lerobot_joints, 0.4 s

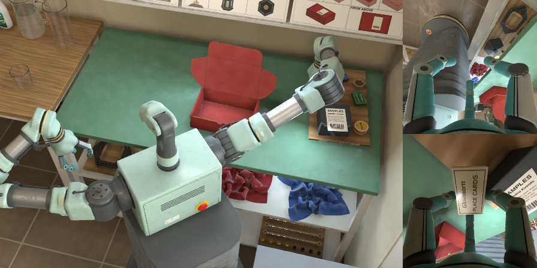R joints 23 118 -52 79 -83 85 -35, 208 -723 121, 0 -1 -100, -91 41 0, 53, tips 0 -35 146, 32 18 146, -26 15 146. L joints 88 62 -59 136 -105 118 46, 320 223 168, -1 -26 -97, 99 15 -5, 60, tips 0 38 147, 33 -19 146, -33 -19 146. Torso joints 235. Base. Camera -764 283 1553, 55 -28 -79, -47 -88 -1
{"right_j1.pos": 23.1, "right_j2.pos": 118.5, "right_j3.pos": -51.9, "right_j4.pos": 79.3, "right_j5.pos": -83.1, "right_j6.pos": 85.5, "right_j7.pos": -34.5, "right_grip.pos": 37, "right_thumb_x.pos": 0.0, "right_thumb_y.pos": -35.3, "right_thumb_z.pos": 146.2, "right_index_x.pos": 32.5, "right_index_y.pos": 18.0, "right_index_z.pos": 146.3, "right_middle_x.pos": -26.4, "right_middle_y.pos": 15.3, "right_middle_z.pos": 145.8, "left_j1.pos": 88.2, "left_j2.pos": 62.4, "left_j3.pos": -59.4, "left_j4.pos": 135.5, "left_j5.pos": -105.2, "left_j6.pos": 118.1, "left_j7.pos": 46.4, "left_grip.pos": 42, "left_thumb_x.pos": 0.0, "left_thumb_y.pos": 38.1, "left_thumb_z.pos": 146.6, "left_index_x.pos": 33.1, "left_index_y.pos": -18.9, "left_index_z.pos": 146.2, "left_middle_x.pos": -32.9, "left_middle_y.pos": -19.0, "left_middle_z.pos": 146.5, "t1.pos": 235.0, "forward.pos": 0.0, "left.pos": 0.0, "turn_left.pos": 0.0}

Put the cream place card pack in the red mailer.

{"right_j1.pos": 28.0, "right_j2.pos": 128.6, "right_j3.pos": -52.2, "right_j4.pos": 111.5, "right_j5.pos": -83.1, "right_j6.pos": 75.1, "right_j7.pos": 15.5, "right_grip.pos": 26, "right_thumb_x.pos": 0.0, "right_thumb_y.pos": -24.0, "right_thumb_z.pos": 143.3, "right_index_x.pos": 20.7, "right_index_y.pos": 4.8, "right_index_z.pos": 142.1, "right_middle_x.pos": -24.9, "right_middle_y.pos": 13.4, "right_middle_z.pos": 145.4, "left_j1.pos": 88.1, "left_j2.pos": 62.3, "left_j3.pos": -59.5, "left_j4.pos": 135.5, "left_j5.pos": -105.3, "left_j6.pos": 118.1, "left_j7.pos": 46.5, "left_grip.pos": 42, "left_thumb_x.pos": 0.0, "left_thumb_y.pos": 38.3, "left_thumb_z.pos": 146.6, "left_index_x.pos": 32.9, "left_index_y.pos": -18.6, "left_index_z.pos": 146.2, "left_middle_x.pos": -32.3, "left_middle_y.pos": -18.7, "left_middle_z.pos": 147.0, "t1.pos": 235.2, "forward.pos": 0.1, "left.pos": 0.0, "turn_left.pos": 0.0}
